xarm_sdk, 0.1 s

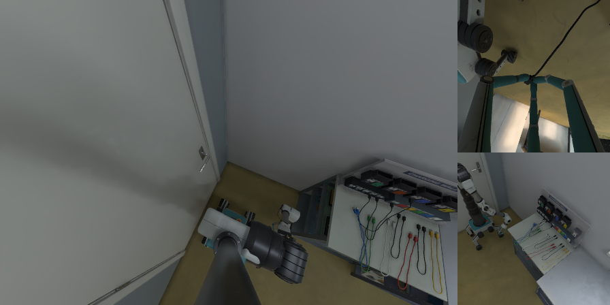R 139 -381 404, -57 8 -82, -14 -99 0, 4, tips 0 -17 197, 2 3 198, -4 2 200. Base. Camera 43 17 1902, 38 18 -91, 41 -91 0
arm.set_servo_cartesian([138.6, -380.7, 404.4, -179.9, 34.8, -8.1])
arm.set_gripper_position(18)
arm.move_thumb(0.0, -16.9, 197.1)
arm.move_index(2.3, 2.7, 198.4)
arm.move_middle(-3.8, 2.1, 200.0)
base.move(0.0, 0.0, 0.0)

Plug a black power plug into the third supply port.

arm.set_servo_cartesian([137.9, -380.8, 426.3, -180.0, 34.8, -8.2])
arm.set_gripper_position(269)
arm.move_thumb(0.0, 13.0, 185.2)
arm.move_index(-37.1, -21.4, 171.6)
arm.move_middle(40.1, -23.7, 169.9)
base.move(0.1, 0.1, 0.0)
